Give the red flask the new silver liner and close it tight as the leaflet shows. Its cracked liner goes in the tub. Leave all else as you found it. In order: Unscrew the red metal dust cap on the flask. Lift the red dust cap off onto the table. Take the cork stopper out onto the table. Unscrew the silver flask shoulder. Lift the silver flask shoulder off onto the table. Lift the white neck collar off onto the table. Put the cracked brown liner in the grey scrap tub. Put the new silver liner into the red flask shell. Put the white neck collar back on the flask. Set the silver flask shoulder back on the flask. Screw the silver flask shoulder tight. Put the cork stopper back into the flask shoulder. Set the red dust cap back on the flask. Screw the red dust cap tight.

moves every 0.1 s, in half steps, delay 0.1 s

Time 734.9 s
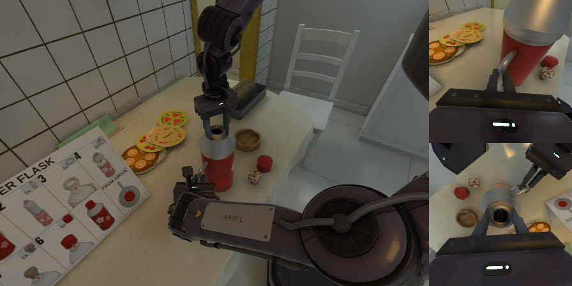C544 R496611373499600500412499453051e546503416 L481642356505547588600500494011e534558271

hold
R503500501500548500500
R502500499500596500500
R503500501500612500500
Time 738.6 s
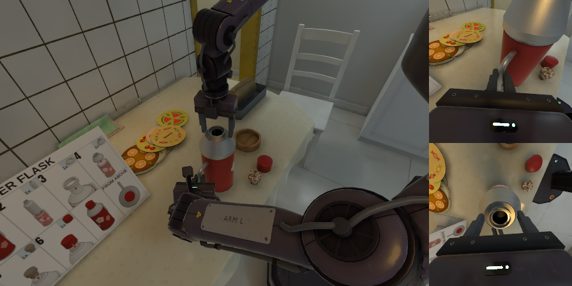C544 R496611374500600500598500479075e547512419 L481643356505547588600500494011e534558271

R502500499500388500500
R502498499500388500500
R502498499500386500500e493470479
R502498499500386500500
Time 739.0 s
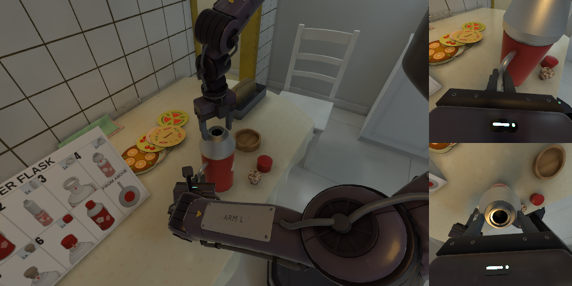C544 R496611374501600501580499560075e546506416 L481643356505547588600500494011e534558271

R502498499500388500500e495484483
R504498499498388501500e498494492
R504498501498388501500e498498494
R504498501500388500500e499500498
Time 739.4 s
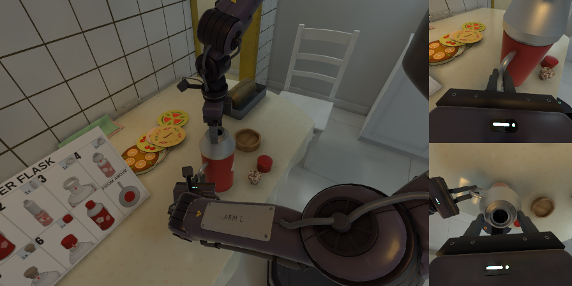C544 R496611374500600500506500600075e545501413 L481643356505547588600500494011e534558271

R502498499500388500500e497510497
R502498499500386500500e499506496 Le497496509
R504500501500386500500e498500494
R504500501500388500500e499502496
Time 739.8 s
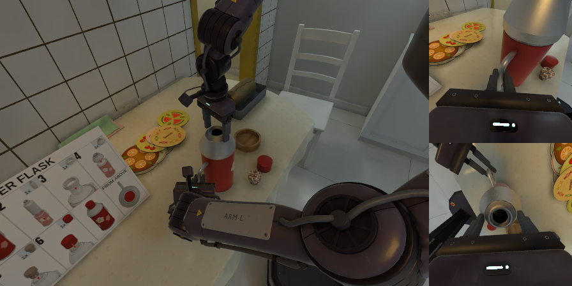C544 R496611374500600500428500570075e546501413 L481643356505547588600500494011e534557272

R503498501500388500500e501504502
R503498501500388500500e500502500
R504498499500386500500e499498496
R504498499500394500500
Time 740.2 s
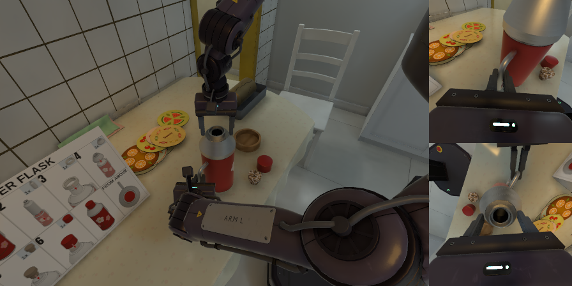C544 R496611374499600500400499491075e546501414 L481642356505547588600500494011e534558270

R503498501500434500500
hold
hold
hold
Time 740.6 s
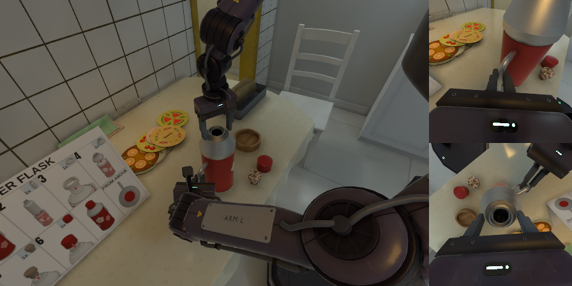C544 R496611374500600500412500453075e546498412 L481643356505547588600500494011e534558271

R504498499500500500460
R504498499500500500460
R502498499500500500460
R503498501
R504498501500500500460
R504498501500500500460
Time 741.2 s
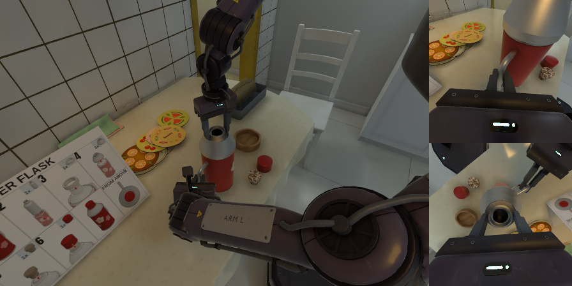C544 R496611374500600500412500453051e546498412 L481642356505547588600500494011e534558271

R504498501500500500490
R503498501500500500490
R503498501500526500490
R503500501500572500500
R504500501500602500500
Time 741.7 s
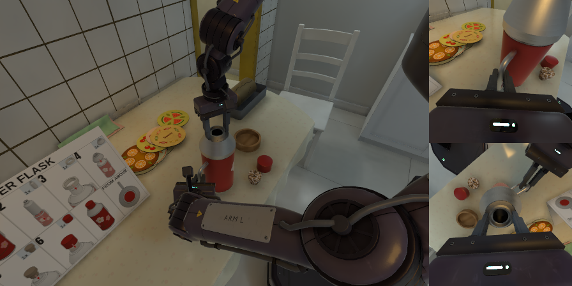C544 R496611374500600500408500460051e546499413 L481642356505547588600500494011e534558271

R504500501500612500500
R504500501500614500500
R503500501500614500500
R503500501500612500500
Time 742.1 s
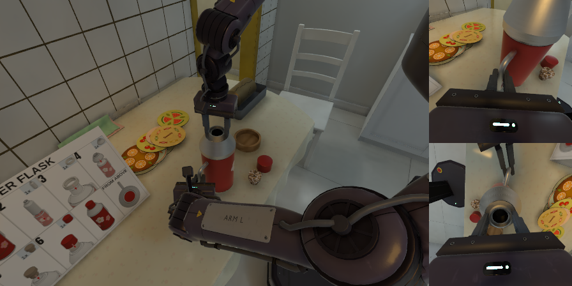C544 R496611374500600500408500540051e546506416 L481642356505547588600500494011e534558271

R504500501500612500500
R504500501500612500500
R504500501500614500500
R504500501500614500500e499512496
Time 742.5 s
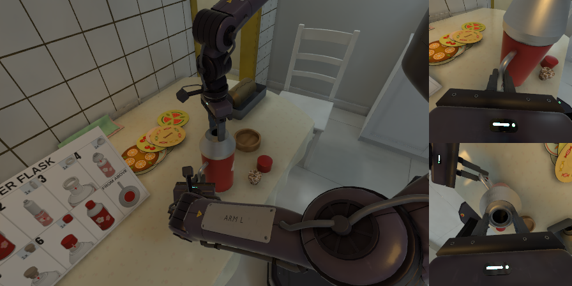C544 R496611374500600500470500595051e547513419 L481642357505547588600500494011e534558270

R504500501500612500500e493498490
R504500501502612499500e495502489
R504500501502614499500e495500489
R504500501502614499500
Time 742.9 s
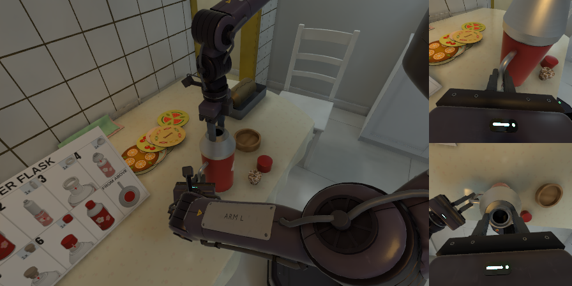C544 R496611374500600500552500585051e547515419 L481642356505547588600500494011e534557271

R504500501502612499500e495500489
R504500501500612500500
R504500501500614500500e496502493
R504500501499614498500e495498491
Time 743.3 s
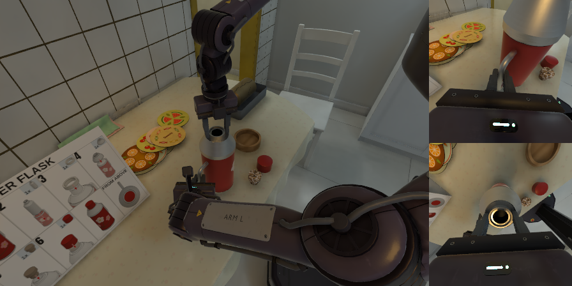C544 R496612374500600500599500516051e548515419 L481642356505547588600500494011e534558271

R504500499499612498500e498504492
R504498499500588500500
R504498501500542500500
hold
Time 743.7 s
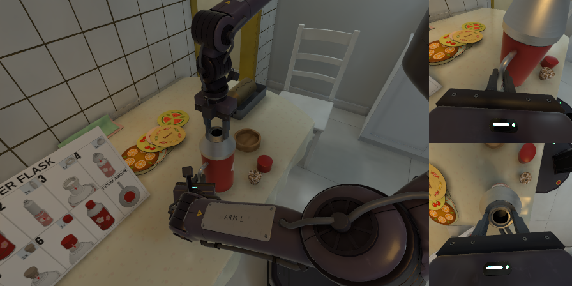C544 R496612374500600500581500441051e548516419 L481642356505547588600500494011e534557271

hold
R504498499500500500524
hold
hold
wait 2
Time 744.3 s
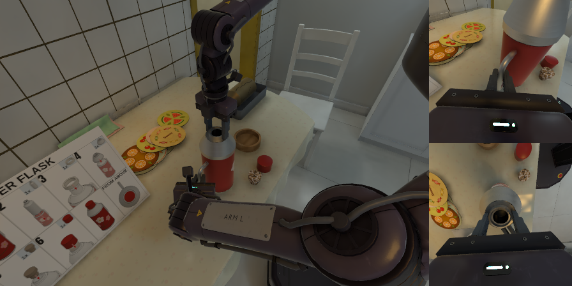C544 R496612374500600500578500437054e548516420 L481642356505547588600500494011e534557271

hold
R503498501500492500500
R503498501500452500500
R503498501500410500500
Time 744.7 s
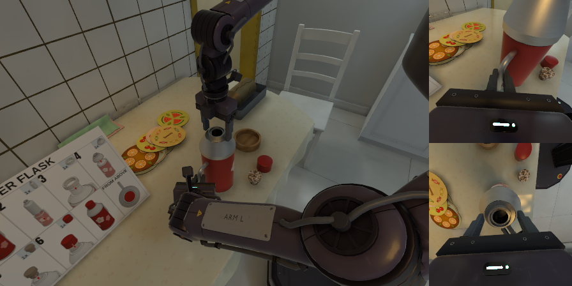C544 R496612374500600500579500439075e548516419 L481643356505547588600500494011e534558271

R504498499500392500500e491472484
R504498499500388500500
R502498499500386500500
R503498501500386500500e493470483
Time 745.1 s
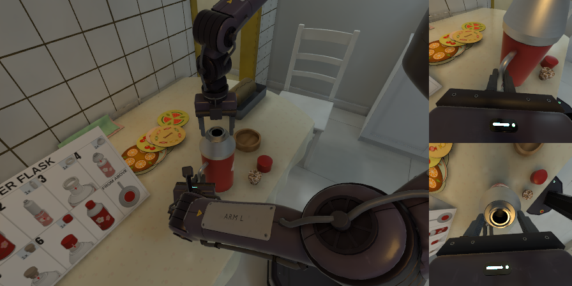C544 R496612374501600500599499510075e547510418 L481642356505547588600500494011e534557271

R503498501500388500500
R503498501500388500500
R503498501500388500500
R504498499498386501500e495486485
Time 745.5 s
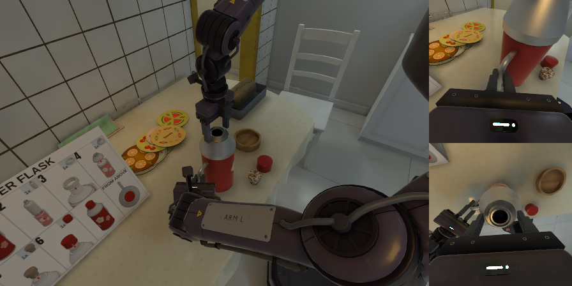C544 R496612374501600501557499582075e546504414 L481642356505547588600500494011e534558271

R504498499498386501500e498496492
R503500501500388500500e499502498
R503500501500388500500e499502498
R502498499500386500500e499500498
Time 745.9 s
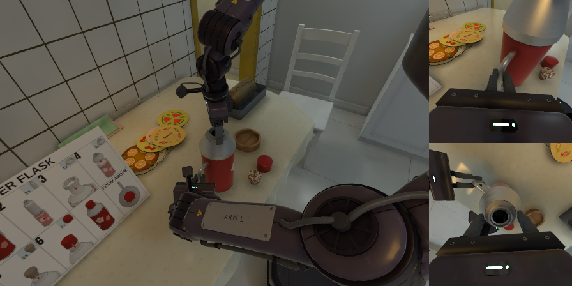C544 R496612374500600500475500597075e546501413 L481642356505547588600500494011e534558271

R504498501500386500500e500502500
R504498501500388500500e498510501
R502498499500388500500e496506495
R503500501500388500500e499498496
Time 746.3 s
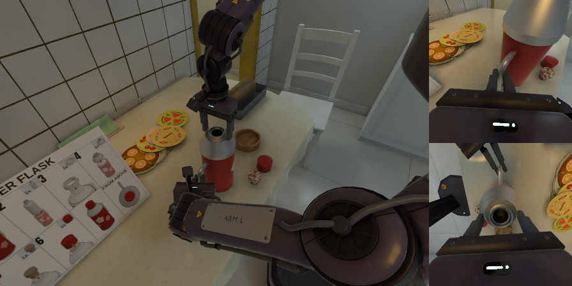C544 R496612374500600500410500543075e546501414 L481642356505547588600500494011e534558271

R503498501500386500500
R502496499500394500500
R502498499500436500500
R504498501500478500500
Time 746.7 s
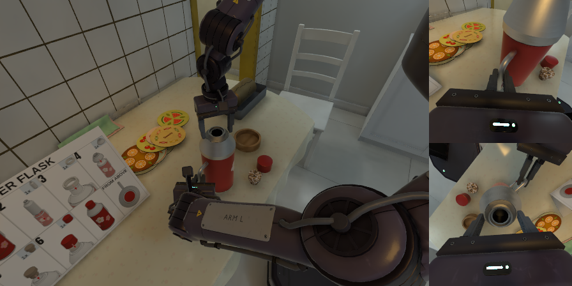C544 R496612374500600500408500462075e545498412 L481642356505547588600500494011e534558271

R504498501
hold
hold
hold
R504498499500500500460
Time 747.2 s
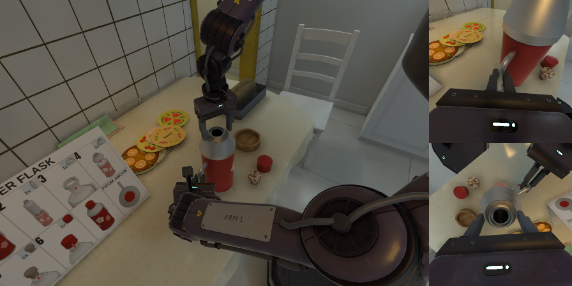C544 R496612374500600500412500453075e545497411 L481643356505547588600500494011e534558271

R504498501500500500460
R503498501500500500460
R503498501500500500460
R502500499500500500460
R504500501500500500490
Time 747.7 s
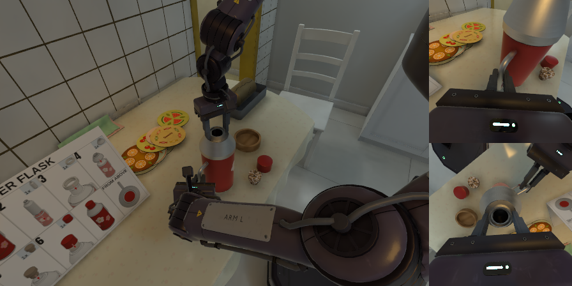C544 R496612374500600500412500453051e545497411 L481642356505547588600500494011e534558271

R504500501500524500490
R504500501500568500490
R504500501500598500500
R503500501498608501500
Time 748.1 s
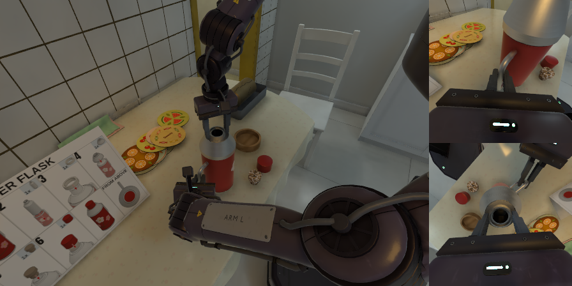C544 R496612374500600500403500475051e545499412 L481642356505547588600500494011e534558271

R503500501498608501500
R502500499500608500500
R504500499500608500500
R504500501500608500500
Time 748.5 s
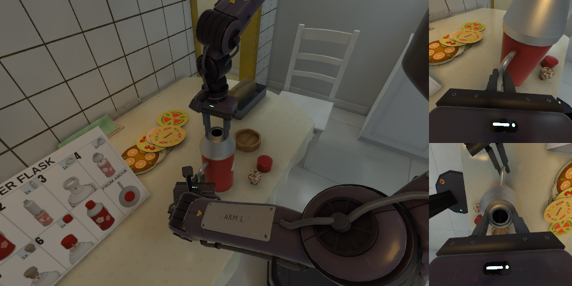C544 R496612374500600500416500554051e546506416 L481642356505547588600500494011e534558271

R503500501500608500500
R503500501500608500500
R503500501500608500500
R504500501502608499500e498510492
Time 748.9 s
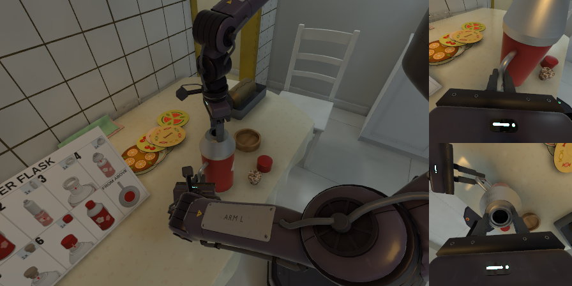C544 R496612374500600500482500598051e547513419 L481642356505547588600500494011e534558271

R504500501502606499500
R504500501502606499500e495500489
R503500501502608499500
R504500501502608499500e495502489
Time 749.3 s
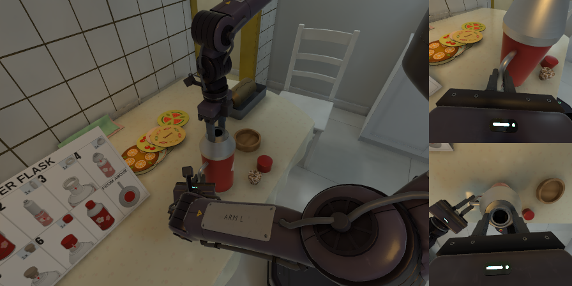C544 R496612374500600500559500580051e548515419 L481642356505547588600500494011e534558271

R504500501500608500500e496500493
R504500501500608500500e496504493
R504500501499608498500e495498491
R503500501499608498500
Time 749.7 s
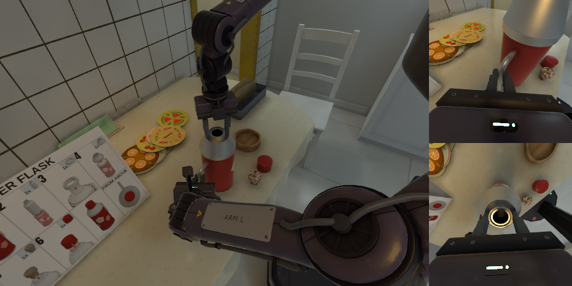C544 R496612374500600500599500511051e548515419 L481642356505547588600500494011e534558271

R504500501499608498500e498504494
R503500503500612500500e496504495
R503498501500588500500e496502493
R503498501500544500490
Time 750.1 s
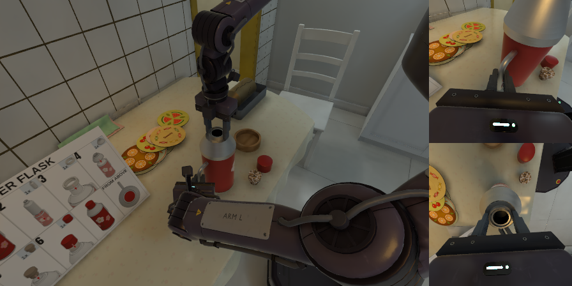C544 R496612374500600500577500436051e548515419 L481642357505547588600500494011e534558271

R499498503500516500490
R499498503500506500490
hold
hold
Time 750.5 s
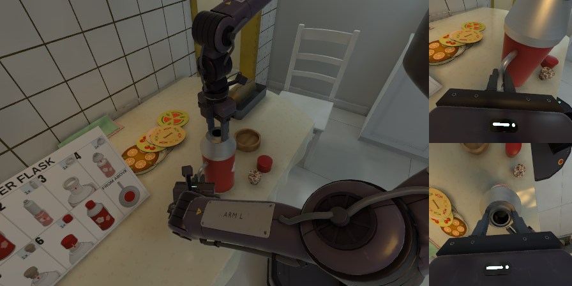C544 R496612374501600500564499423051e548515419 L481642357506548588600500494011e534557272

hold
hold
hold
R499498503500502500521
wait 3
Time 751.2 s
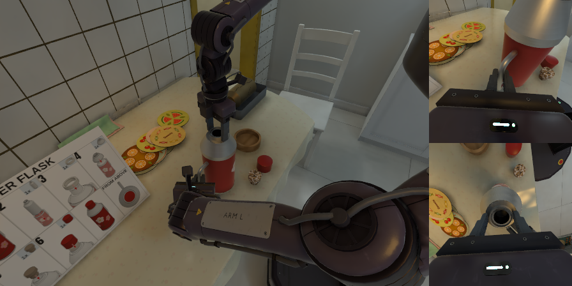C544 R496612374501600500564499423063e547515419 L481642356505547588600500494011e534557272

hold
hold
R506486500
R513462500501498502500e500470506
R529448499504476501500e501444504
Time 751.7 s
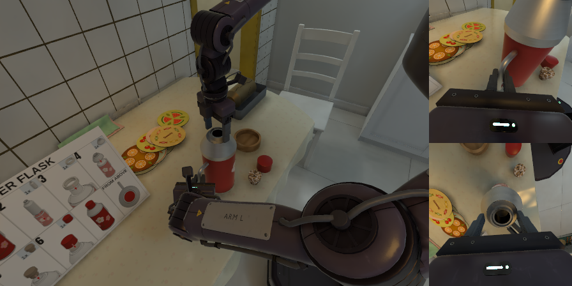C544 R496611374501600500563499423072e548515419 L481642356505547588600500494011e534557271

R555450502510442497500e502430499
R575464504513420496500e507436502 Le498498515
R581482506513414496500e507456502
R577504505514414498500e504476499
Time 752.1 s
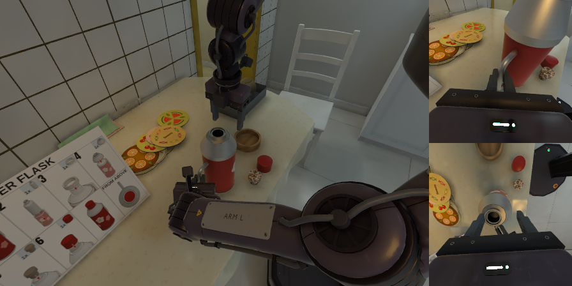C544 R506601374500600506587503451072e549501421 L481642356505547588600500494011e534557271

R562526504515414502500e499496498
R549542503514414506500
R538548501513414508500
R534556500511414509500
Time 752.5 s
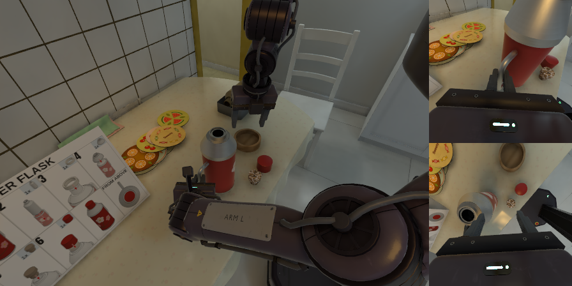C544 R520606375492598515599506516072e550498422 L481642356505547588600500494011e534558271

R534564500511414509500
R533570498512414511500e507562523
R532576496512414511500e521594548
R535580498512414511500e526580549
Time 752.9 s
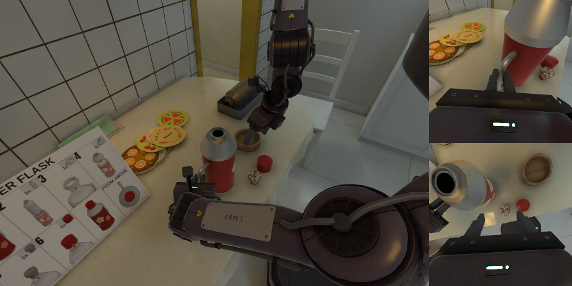C544 R526620375475596513567508573072e549506423 L481642356505547588600500494011e534558271

R535580498512412511500e513540521
R532580494510416512500e509530510
R523578493509422510500e518544517
R511570495507442508500e526556521
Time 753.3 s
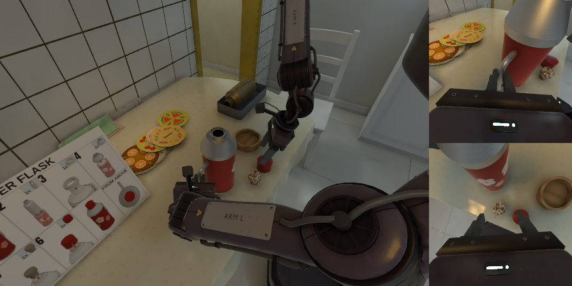C544 R533638374463593500508503600072e553518428 L481642356505547588600500494011e534558271

R497554497502474506500e523554514
R493534498e514536506
R497514499e507516502
hold
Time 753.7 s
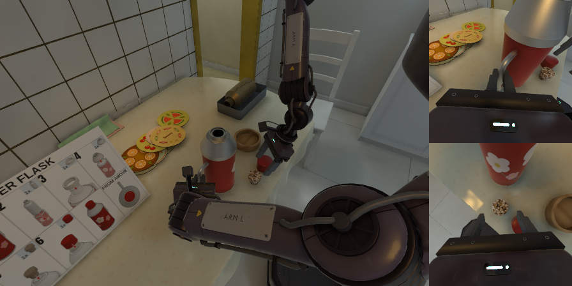C544 R534651373460591494482499598072e557529431 L481642356505547588600500494011e534558271

hold
hold
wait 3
R500500500
hold
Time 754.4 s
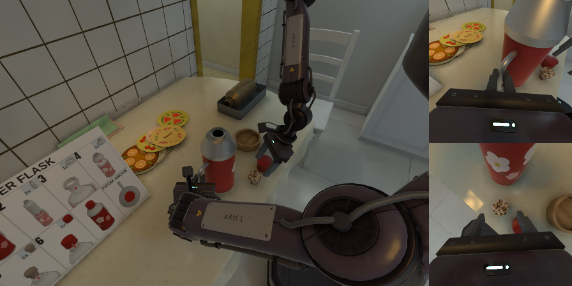C544 R534651373460591493483500598072e558530431 L481642356505547588600500494011e534558271

hold
hold
R492520496500498500500e505522496
R484542495e510542493
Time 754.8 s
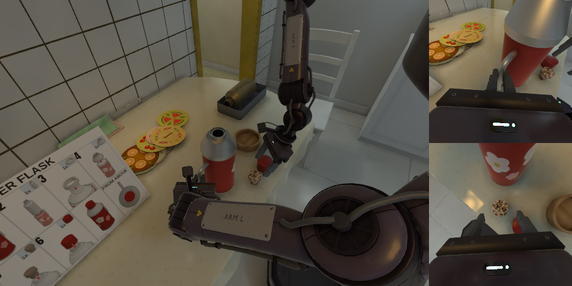C544 R533652373460591493482500598072e558530431 L481642356505547588600500494011e534558271

R482548495e514548491
R482540495e517544495
R487534498e518538497
R491526499500500500500e516532499
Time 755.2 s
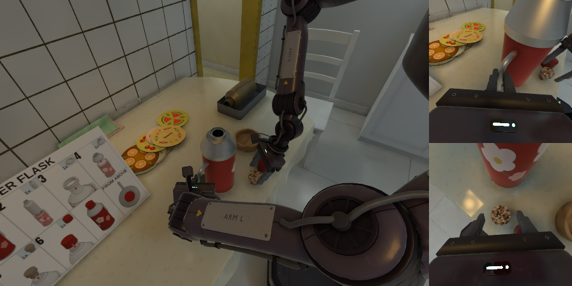C544 R529662372460592493482500598072e561539430 L481642356505547588600500494011e534558271

R496514499e510520499
hold
hold
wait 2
R502498499500500500460
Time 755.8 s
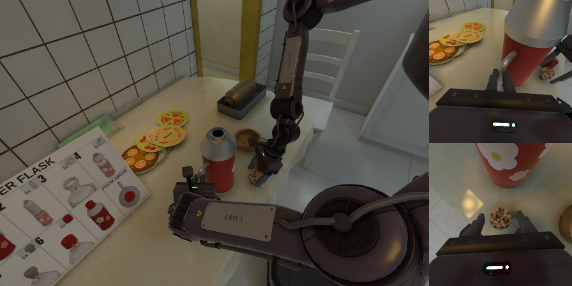C544 R528665372461592493482500598072e563544430 L481642356505547588600500494011e534558271

R502498499500500500460
R502498499500500500460
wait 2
R502498499500500500460
R502498499500500500460
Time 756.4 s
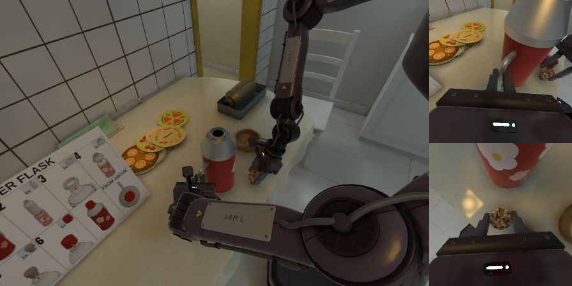C544 R528665372461592493482500598046e563543430 L481642356505547588600500494011e534558271

R502498499500500500490
R502486499500500500490e507498510
R502462499500500500490e518492526
R501436502e517476534
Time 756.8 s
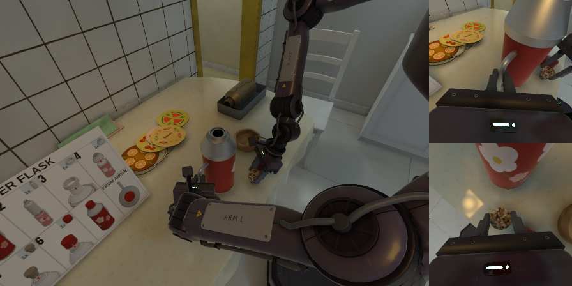C544 R528662372461592493482500598046e564543431 L481642356505547588600500494011e534558271

R496412501
R492398500500502500500
R492394500
R492392500500502500500
